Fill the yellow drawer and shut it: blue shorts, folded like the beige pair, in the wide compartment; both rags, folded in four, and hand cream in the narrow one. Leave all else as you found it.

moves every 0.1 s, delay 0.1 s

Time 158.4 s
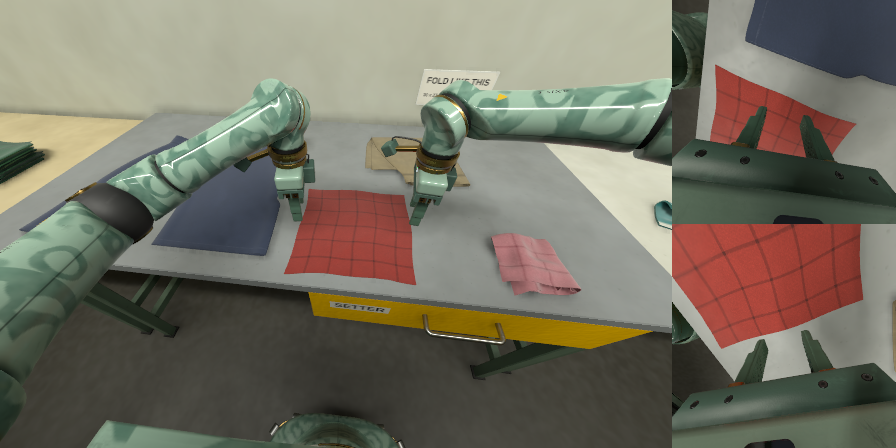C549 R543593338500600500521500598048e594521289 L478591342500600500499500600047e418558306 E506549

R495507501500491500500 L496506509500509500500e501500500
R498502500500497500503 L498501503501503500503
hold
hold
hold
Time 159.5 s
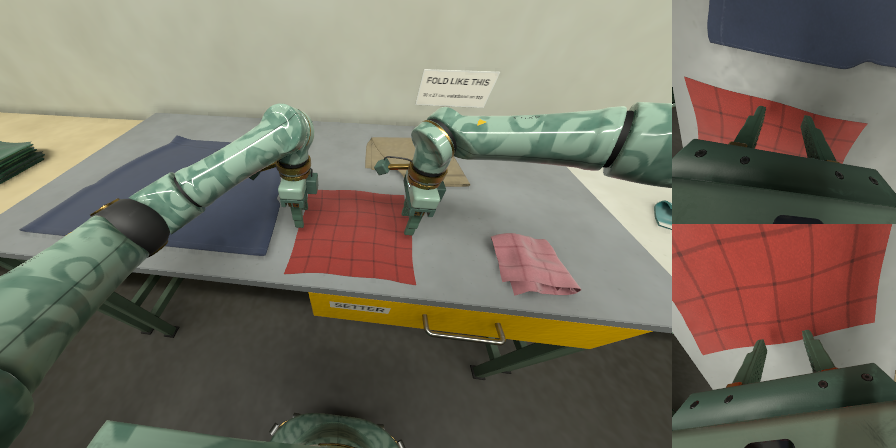C549 R543603339500600500510500600051e592526291 L479601346499600500510500600050e421565305 E506549

R500514500 L501514499
R500508499 L500508499
hold
hold
L500501499499500500497
L500501499499500500490
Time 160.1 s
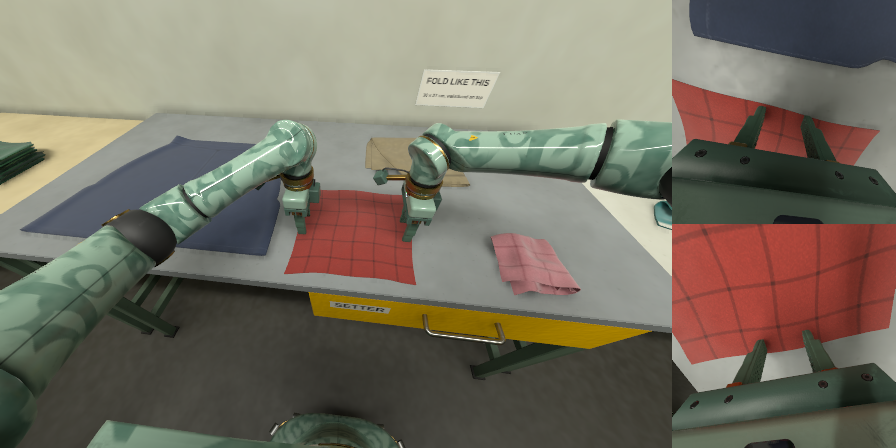C549 R543608339500600500510500600051e592530292 L479606346500600501510499600050e422569304 E506549

R500500500 L500501499500500500497
R500501500 L500502499500500500510
R500502500
R500503500500500500497
R500504500500500500509 L500503500
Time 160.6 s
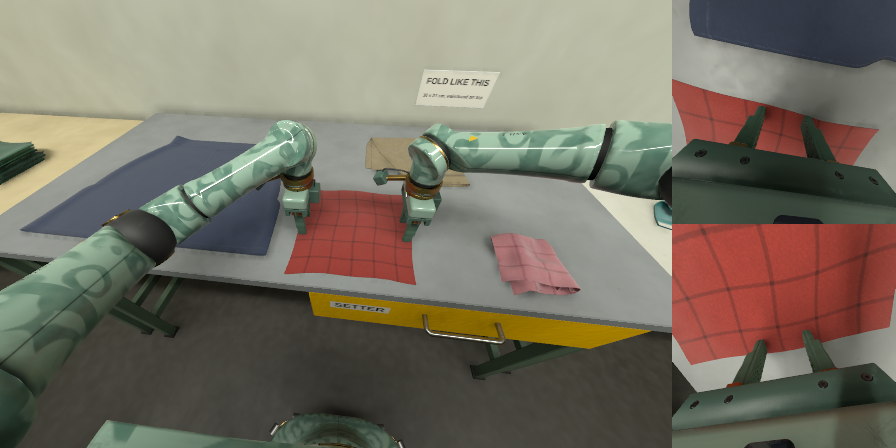C548 R543609340500600500510500600051e592530292 L480606346500600501510499600050e422569304 E506549

hold
R500503500
hold
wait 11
R500504499499500500500 L500503500500500500500
R500503499
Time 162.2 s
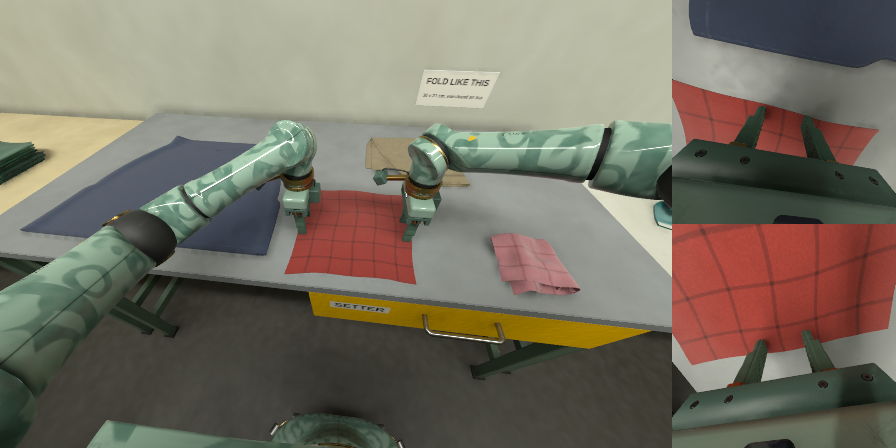C548 R543609340500600500510500600050e592530292 L480606346500600501510499600050e422569304 E506549

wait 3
R500504499
hold
hold
R500504499499500500490 L500504500500500500490
R500503499499500500490 L500503500500500500490
R500503500499500500490 L500503500500500500490
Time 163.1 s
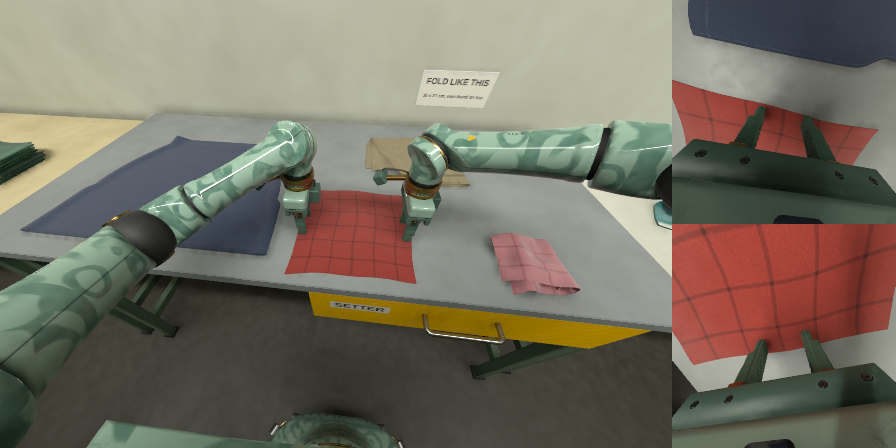C548 R543609340500600500510500599040e591530292 L480606346500600502510498599046e422569304 E506549

R500504500500500501490 L499503500500500500490
R500504499500500501490 L499503499500500500490
R500503499499500500490 L499503499500500501490
R500503499499500500490 L500503500500500501490
R500504499500500500490 L500504500500500500490
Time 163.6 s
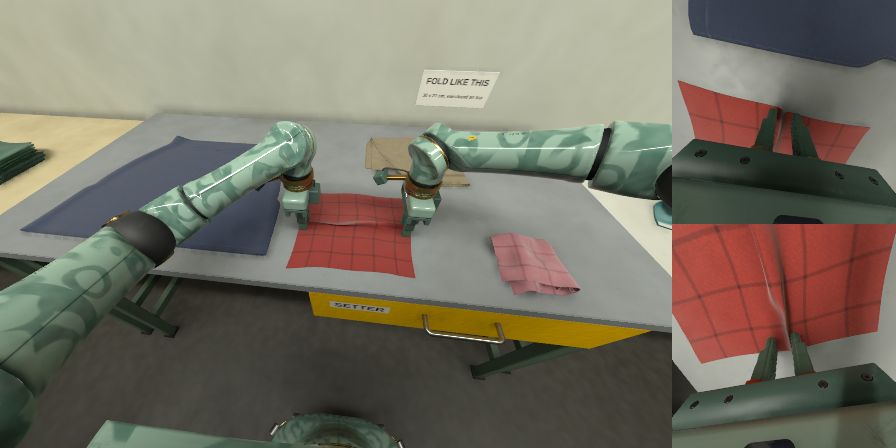C548 R543609340499600499510501599020e591531292 L480606346500600502510498599021e422569304 E506549

R501503499500500500494 L499504500499500500491
R501503499499499500494 L499503500499500500494
hold
R500504499
hold
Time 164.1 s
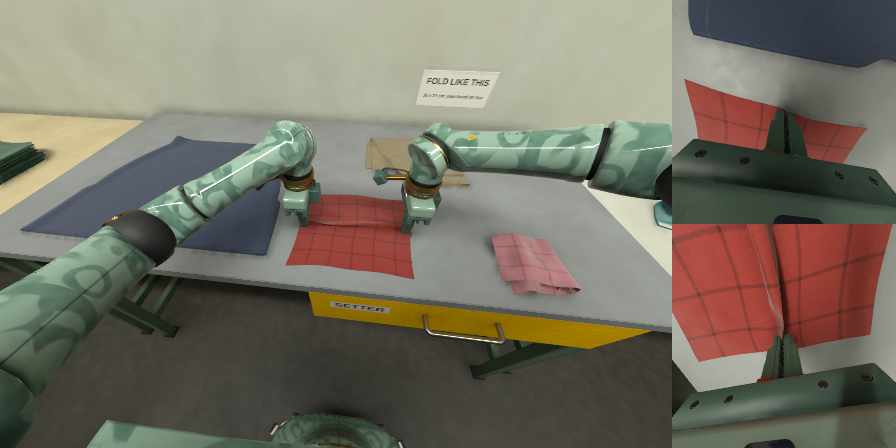C548 R543609340499600499509501600003e592530292 L480606346500600501510499600003e422569304 E506549

hold
hold
L500504500
R501503499
L499503500
hold
R500504499
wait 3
R501503499
hold
hold
R500504499
hold
hold
L500504500
hold
L499503500
hold
hold
R501503499
hold
hold
R500504500
hold
hold
L500504500
hold
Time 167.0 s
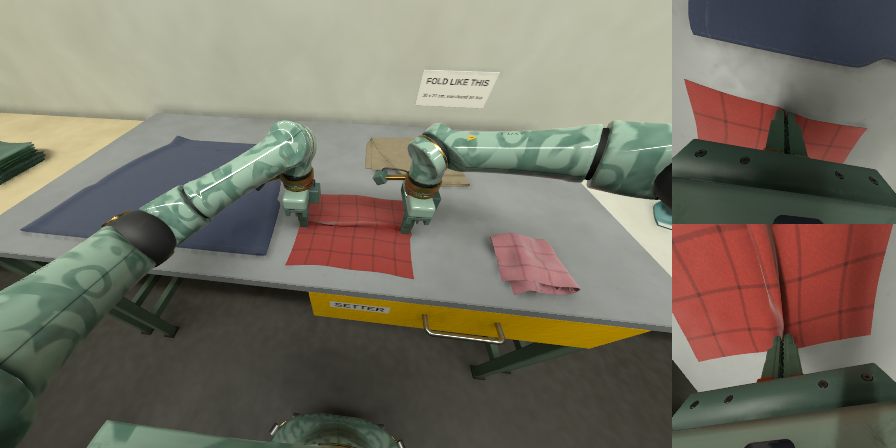C548 R543609340499600499509501600003e591531292 L480606346500600501510499600003e422569304 E506549

R501503499
L499503500
R500504500
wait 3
R501503499 L500504500
hold
hold
R500504500 L499503500
hold
hold
R501504500500501500500
R501502500501501499500 L500501500499500500500
R501489499 L500488500
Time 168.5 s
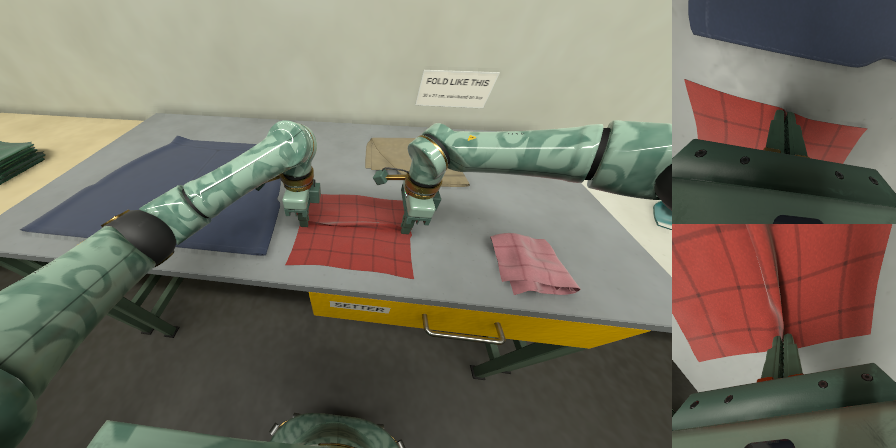C548 R543609340500600500510500599003e592531292 L480606346500600501510499600003e422569304 E506549

R500475499 L500474501
R500468501 L500467502
R500470502 L500469503
R500471504 L500471504
R500471505 L501471505
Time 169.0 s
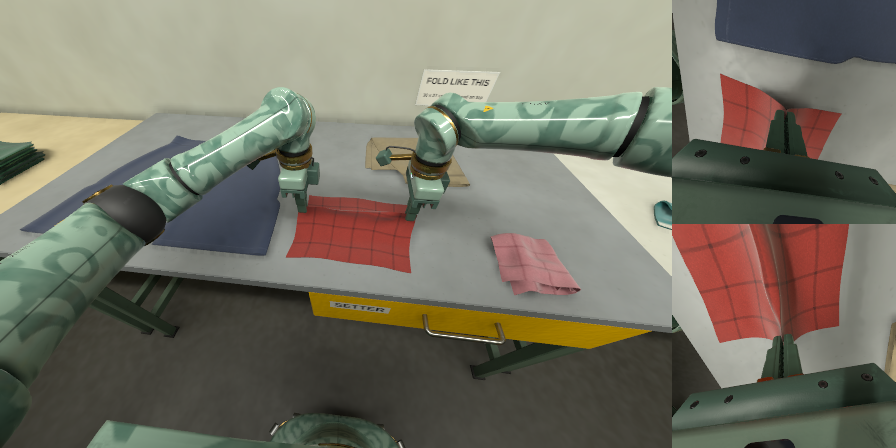C549 R543595340500600500510500599003e592524291 L480593347500600500510500600003e421560307 E506549

R501469505 L501469506
R501468506 L501467506
R501467507 L501467507
R500469507 L501469507
R500481504 L501480504
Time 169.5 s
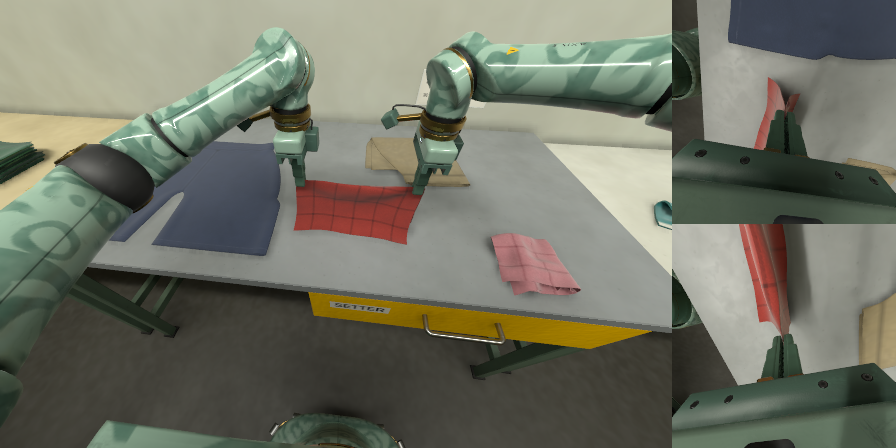C549 R543578344500600500510500599003e590515289 L480576350500600500510500600003e423546310 E506549

R500494501 L500493501
hold
hold
hold
hold
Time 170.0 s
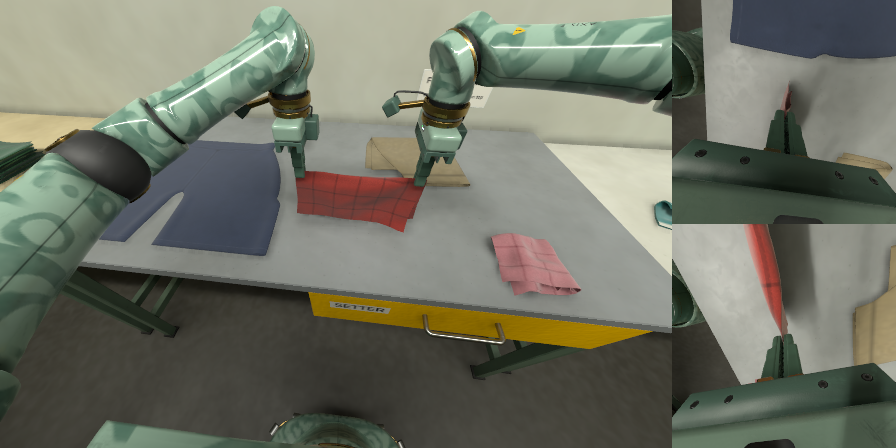C549 R543575345500600500511500599003e588512289 L480572351500600500510500600003e424541310 E506549

hold
hold
L499501499
hold
L500500500
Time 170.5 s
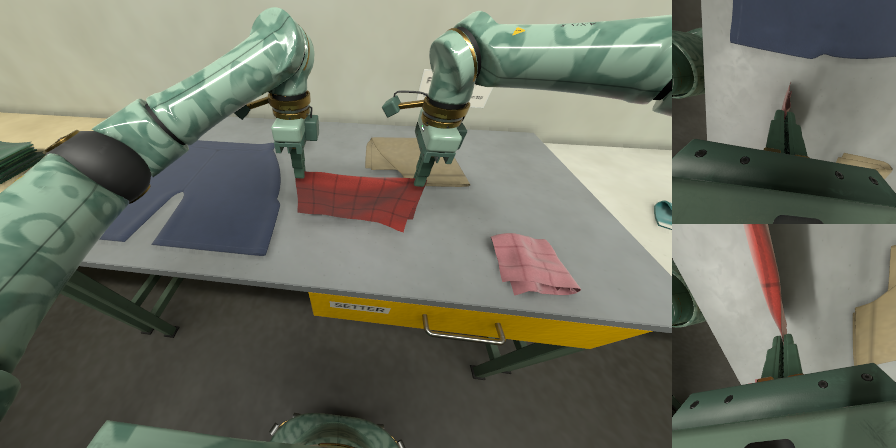C549 R543575345500600500511500599003e588512289 L480573351499600500510500600003e424542310 E506549

hold
hold
L500499499
hold
hold
